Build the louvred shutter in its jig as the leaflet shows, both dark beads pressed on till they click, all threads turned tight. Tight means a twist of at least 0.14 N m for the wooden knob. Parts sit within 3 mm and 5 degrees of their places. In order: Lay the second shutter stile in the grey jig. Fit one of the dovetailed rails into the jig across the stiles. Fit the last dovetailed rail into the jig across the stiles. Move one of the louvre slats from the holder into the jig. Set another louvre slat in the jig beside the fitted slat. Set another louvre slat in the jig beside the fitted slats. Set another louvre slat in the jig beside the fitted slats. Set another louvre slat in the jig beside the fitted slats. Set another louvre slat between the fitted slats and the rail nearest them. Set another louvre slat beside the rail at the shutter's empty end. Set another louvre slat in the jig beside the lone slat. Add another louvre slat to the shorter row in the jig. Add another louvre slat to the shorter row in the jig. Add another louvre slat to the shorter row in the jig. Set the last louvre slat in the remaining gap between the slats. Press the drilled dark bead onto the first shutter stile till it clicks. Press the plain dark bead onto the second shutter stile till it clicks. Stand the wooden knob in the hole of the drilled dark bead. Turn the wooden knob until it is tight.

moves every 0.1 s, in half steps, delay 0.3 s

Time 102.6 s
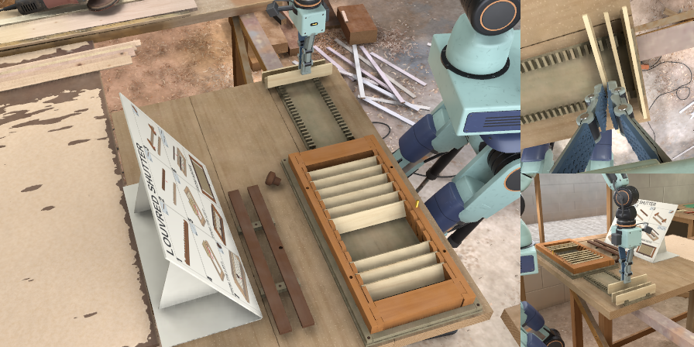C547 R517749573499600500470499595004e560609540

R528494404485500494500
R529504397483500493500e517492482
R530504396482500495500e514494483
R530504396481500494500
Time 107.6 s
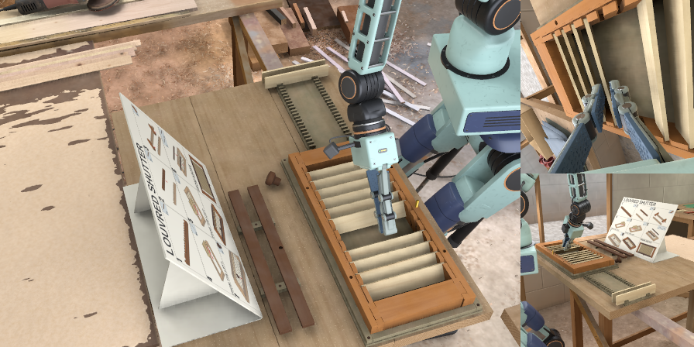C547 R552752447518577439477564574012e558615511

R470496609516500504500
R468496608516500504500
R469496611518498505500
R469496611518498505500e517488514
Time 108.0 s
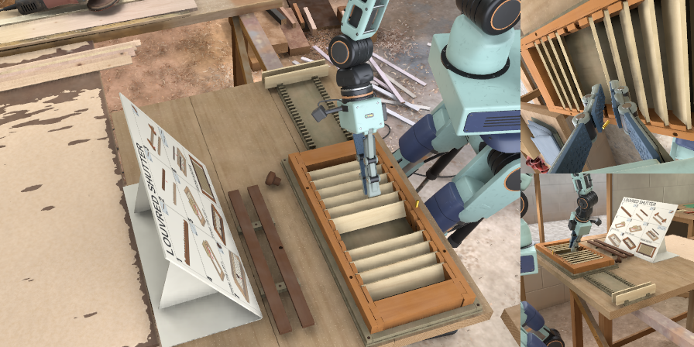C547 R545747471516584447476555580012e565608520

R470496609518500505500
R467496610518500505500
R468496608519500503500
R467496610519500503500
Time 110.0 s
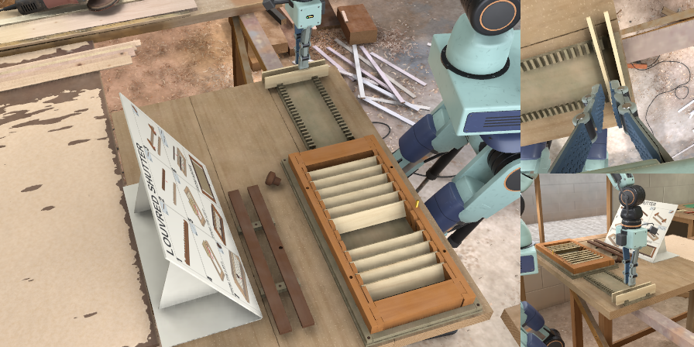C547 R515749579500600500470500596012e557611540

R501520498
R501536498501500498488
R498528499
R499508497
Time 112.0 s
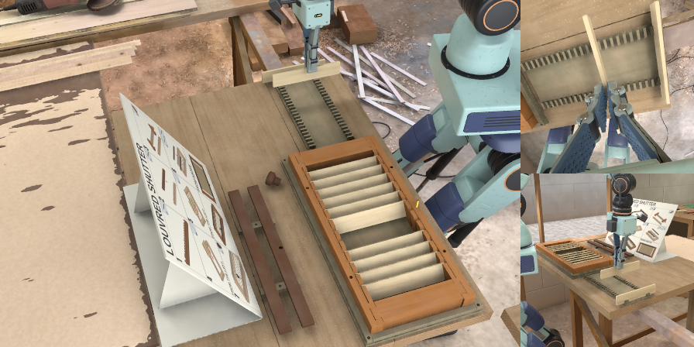C547 R520739559503599490471510595004e568604536

R529502397481500494500e510496490
R528502399482500495500
R529502397482500495500
R530502396481500494500
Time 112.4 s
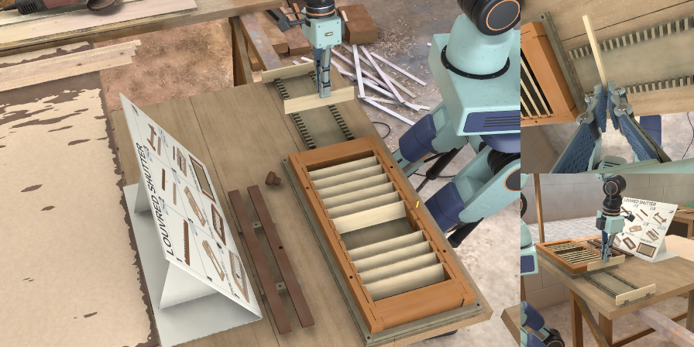C547 R527740536507597478471523593004e571602533

R529502397481500494500
R530504400482500495500
R528502399482500495500
R528502399482500495500
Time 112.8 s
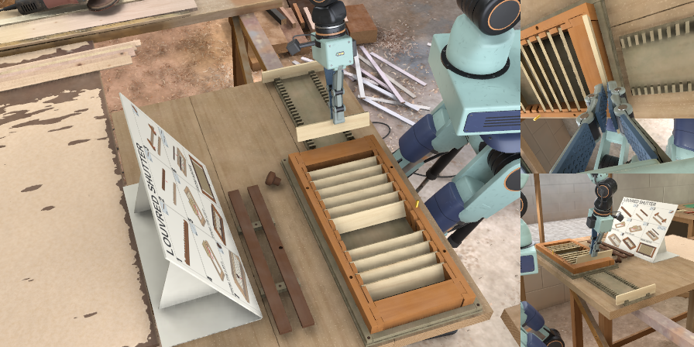C547 R533741514511593465472536589004e573602530

R528504399482500495500
R529504397480502496500
R529502397480502496500e484512475
R527502401482500495500
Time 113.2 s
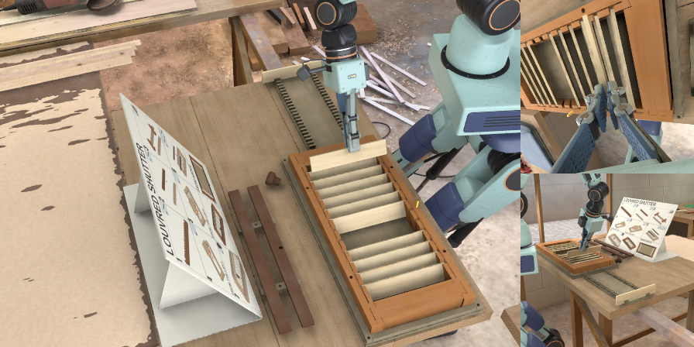C547 R539741491515588454474548584004e572603527

R525508404484500496500
R522514414486500497500
R517520436
R511524458496500500500
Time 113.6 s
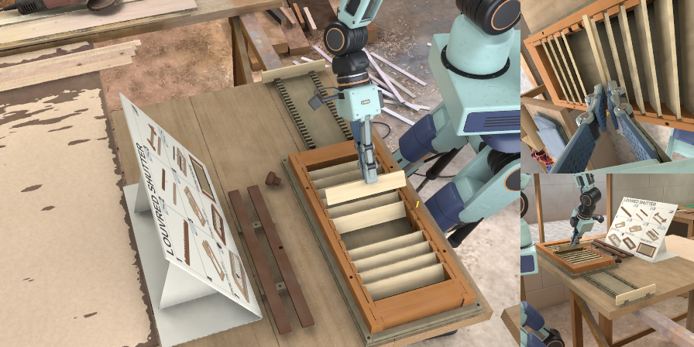C547 R545742469518580443476559577004e568605521

R504518480
hold
hold
hold
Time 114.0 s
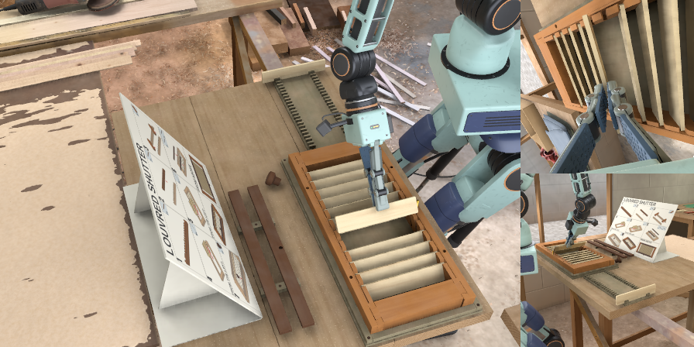C547 R549747456519577439477564573004e563610516

R500504496
R501508494
R501512494
R501514494
R503520486
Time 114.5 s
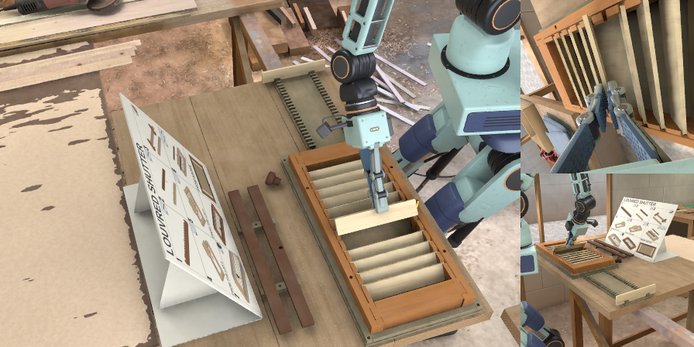C547 R549747456519577439477564573004e561611515

R506526481
R508530477
R507526479
R505516487
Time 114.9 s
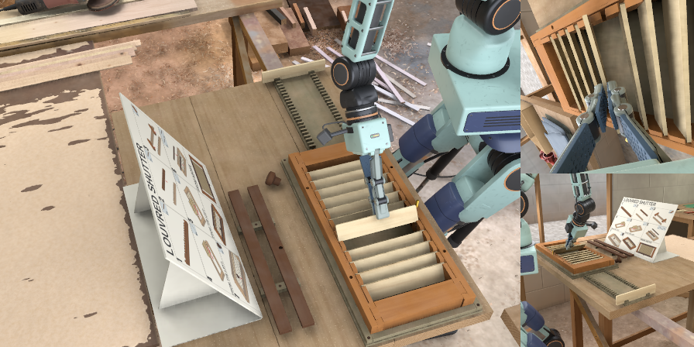C547 R549750454519577439477564573004e559613514

hold
R500500500
hold
R500500500501500498510
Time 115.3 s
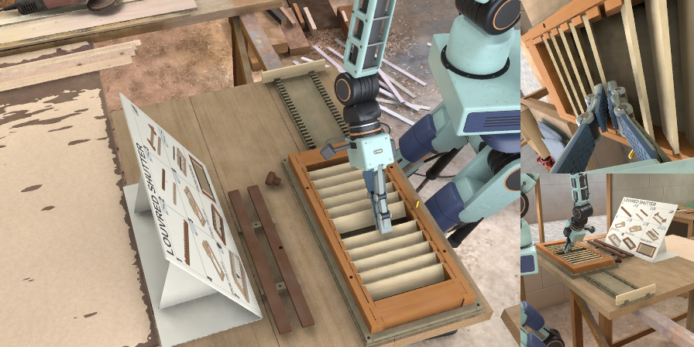C547 R551756449519577439477564573004e555618510

R498500499501500498506
R498500499500500500500
hold
R501496503
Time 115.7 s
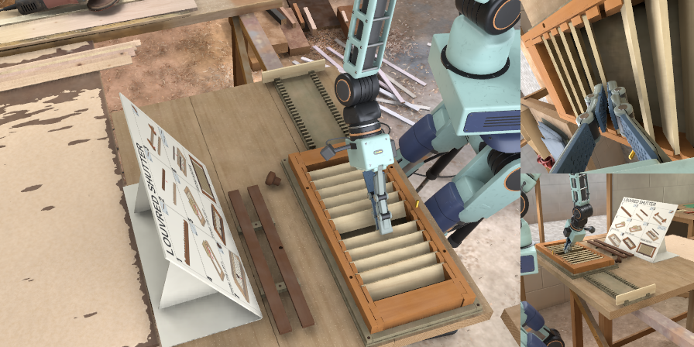C547 R551756449520577439477564573007e555618510

R496480516
R490466535
R480464565505500503500
R474468589510500503500
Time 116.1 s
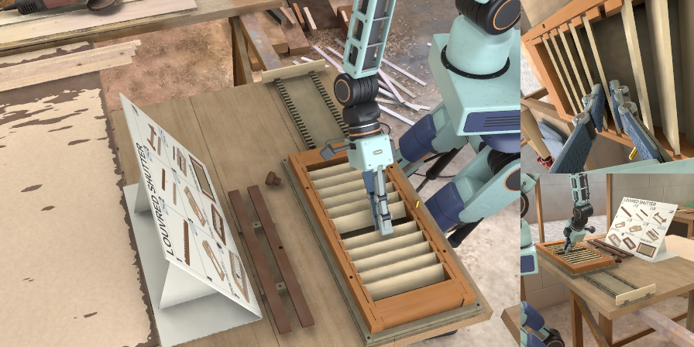C547 R551755449520577439477564573012e555618510

R470480600514500503500
R468490608516500504500e525478525
R470496609516500504500
R470496609518498505500
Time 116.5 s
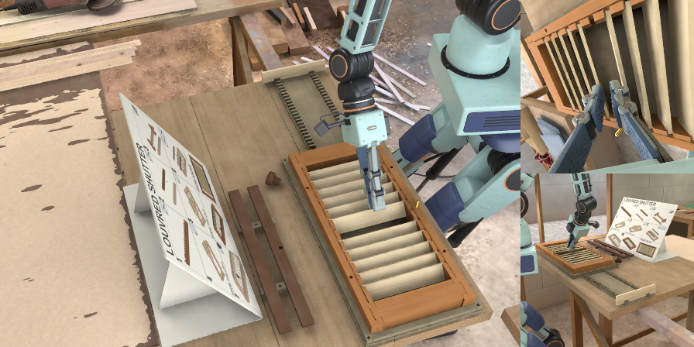C547 R547748462518579442477561576012e562610518

R469496611518498505500
R468496608518500505500
R468496608518500505500
R467496610518500505500
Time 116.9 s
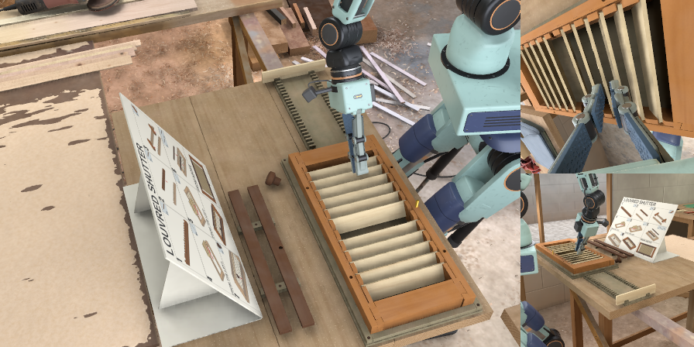C547 R540746486515586451474551582012e566606524

R466496611518500505500
R468496608518500505500
R467496610519500506500e497502505
R469496611519500506500
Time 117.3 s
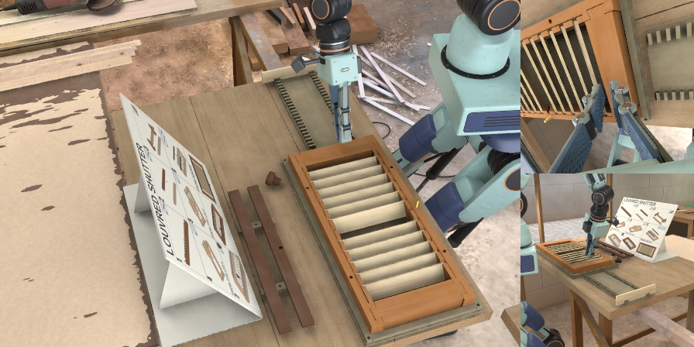C547 R534745510511592462473540588012e568604529

R469496606518500505500
R468496608518500505500
R467494610518500505500
R468494608518500505500
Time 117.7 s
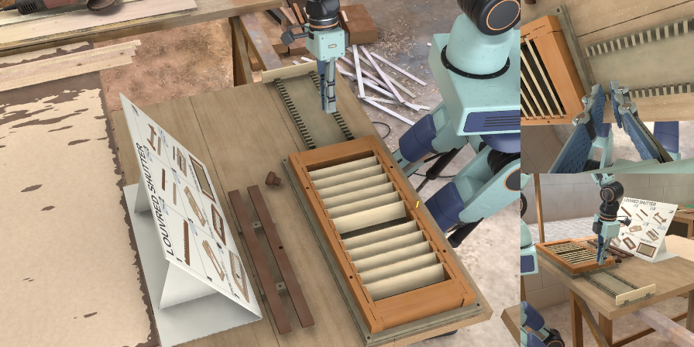C547 R527744533507596474472527592012e568604532

R468496608518500505500
R467498605518500505500
R469502606518500505500e471520511
R472510601518500505500
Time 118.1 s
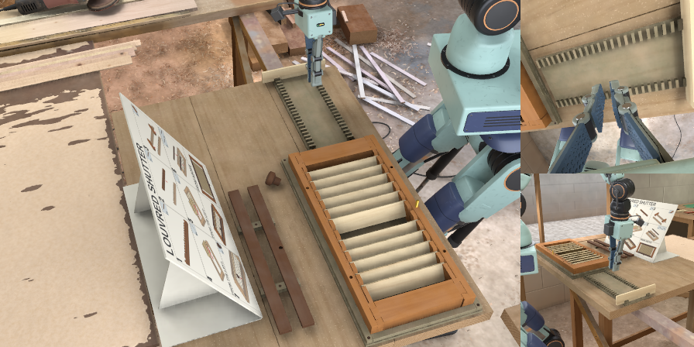C547 R521743557504599485471515595012e564606536

R480530565511500504500
R490544531
R497532510
R499510502502500501500
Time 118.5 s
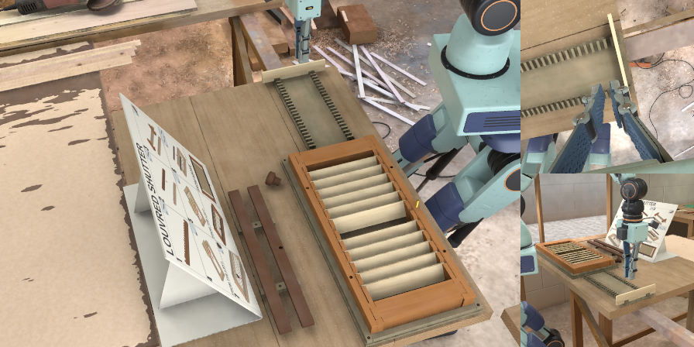C547 R514743580501600498471503596012e558610539

R501500498
hold
R500504500
R501520498502500501500
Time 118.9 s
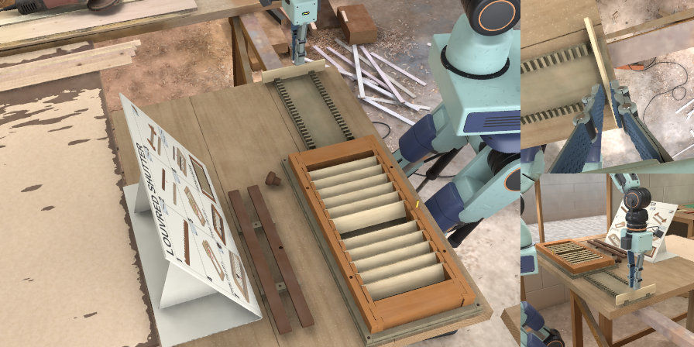C547 R513749585500600500471500596012e553614542

R501534498
R501524498
R500508500
R500500500
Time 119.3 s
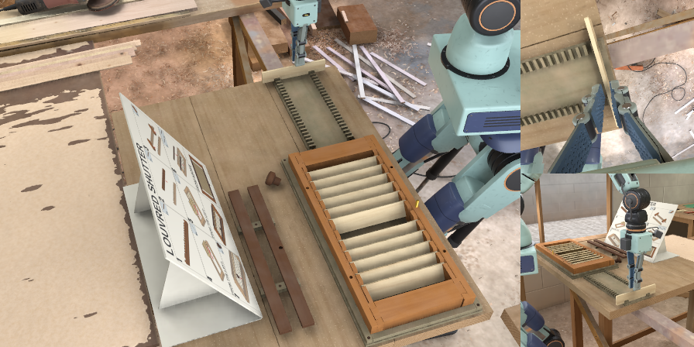C547 R513751584499600501471499596012e553614542

R500500500500498500488
hold
hold
hold
